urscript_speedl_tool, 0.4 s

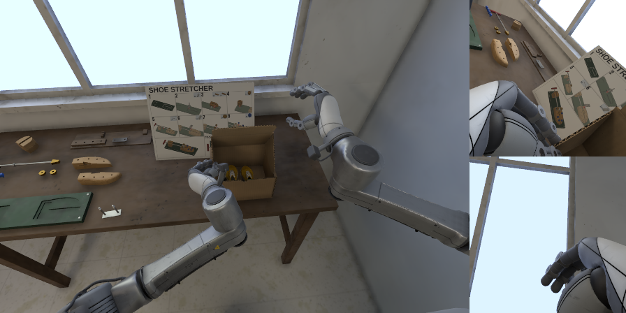R 156 379 506, -50 49 71, 23 -72 66, 53, tips 13 16 134, 25 85 136, 7 85 135, -11 86 131. L -73 577 467, 30 44 85, 95 -19 -23, 0, tips 17 -41 135, 25 -57 135, 6 -58 136, -11 -57 131. Base. Head -7 49. Camera 755, 0 75 66, 100 0 0

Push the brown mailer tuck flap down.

speedl(in_tool([0.104, 0.045, 0.016, -0.12, 0.08, -0.70]), a=5) # right
rq_move(126) # right
set_thumb([0.000, 0.000, 0.000]) # right
set_index([0.000, 0.000, 0.000]) # right
set_middle([0.000, 0.000, 0.000]) # right
set_ring([0.000, 0.000, 0.000]) # right
speedl(in_tool([0.000, 0.000, 0.000, 0.00, 0.00, 0.00]), a=5) # left
rq_move(255) # left
set_thumb([0.000, 0.000, 0.000]) # left
set_index([0.000, 0.000, 0.000]) # left
set_middle([0.000, 0.000, 0.000]) # left
set_ring([0.000, 0.000, 0.000]) # left
set_base([0.000, 0.000, 0.000])
set_head([0.00, 0.00])
